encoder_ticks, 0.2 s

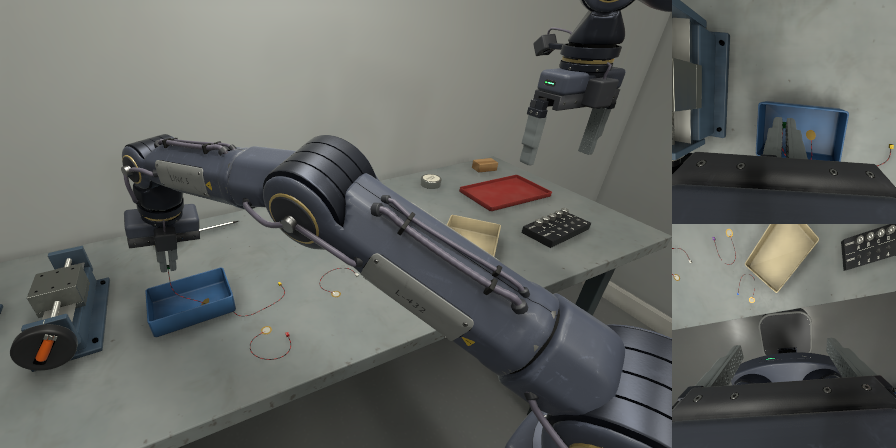R joints -44 22 -2 83 -14 89 44, 377 -11 306, 0 0 -100, 0 -100 0, 110. L joints 33 53 -5 32 -13 68 -29, 590 624 99, 21 16 -97, 11 -98 -14, 5. Torso joints 510. Camera -35 505 521, 80 -28 -53, -33 -94 -2
1553,2293,2030,2995,1886,3060,2548,110,2418,2654,1987,2406,1903,2826,1715,5,510

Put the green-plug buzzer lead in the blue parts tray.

1553,2293,2030,2995,1886,3060,2547,110,2441,2684,1987,2412,1904,2785,1701,0,510
